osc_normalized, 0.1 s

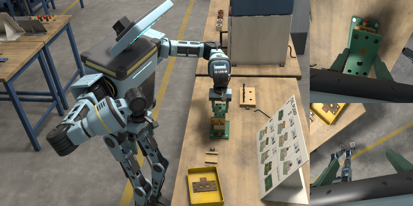R 340 -360 321, -1 0 -100, 0 -100 0, 110. L 455 163 141, 0 0 -100, -94 -33 0, 56. Base. Camera 956 -1090 1196, -48 65 -59, 85 52 -11

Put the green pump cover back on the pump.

[0.000, 0.000, 0.000, 0.000, 0.000, 0.000, -1.00, -0.002, 0.000, -0.032, 0.000, 0.000, 0.007, 0.17, 0.000, 0.000, 0.000]
